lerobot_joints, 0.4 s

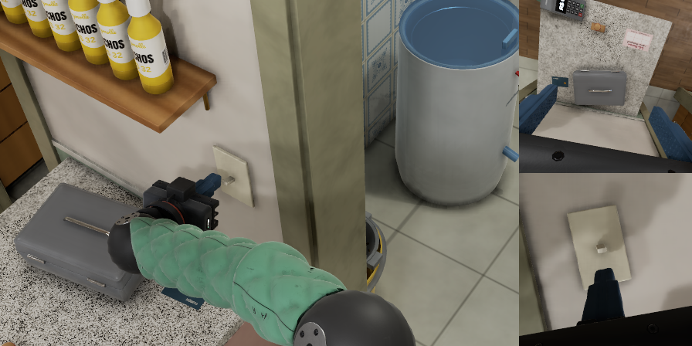R joints 132 -13 -117 93 -125 66 -64, 746 393 1193, 92 17 -34, -18 98 0, 0. L joints 20 133 -6 98 133 -100 2, 476 656 1424, 0 0 -100, 0 100 0, 110. Torso joints 617. Camera 132 -333 2236, 48 48 -74, 62 -78 -10
{"right_j1.pos": 132.0, "right_j2.pos": -13.3, "right_j3.pos": -116.7, "right_j4.pos": 93.5, "right_j5.pos": -124.5, "right_j6.pos": 65.6, "right_j7.pos": -64.1, "right_grip.pos": 0, "left_j1.pos": 20.1, "left_j2.pos": 133.4, "left_j3.pos": -5.8, "left_j4.pos": 98.3, "left_j5.pos": 133.3, "left_j6.pos": -99.9, "left_j7.pos": 2.2, "left_grip.pos": 100, "t1.pos": 617.2}

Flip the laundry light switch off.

{"right_j1.pos": 130.8, "right_j2.pos": -13.7, "right_j3.pos": -117.5, "right_j4.pos": 91.8, "right_j5.pos": -125.2, "right_j6.pos": 64.7, "right_j7.pos": -64.6, "right_grip.pos": 0, "left_j1.pos": 20.0, "left_j2.pos": 133.4, "left_j3.pos": -5.7, "left_j4.pos": 98.2, "left_j5.pos": 133.3, "left_j6.pos": -99.9, "left_j7.pos": 2.2, "left_grip.pos": 100, "t1.pos": 617.2}
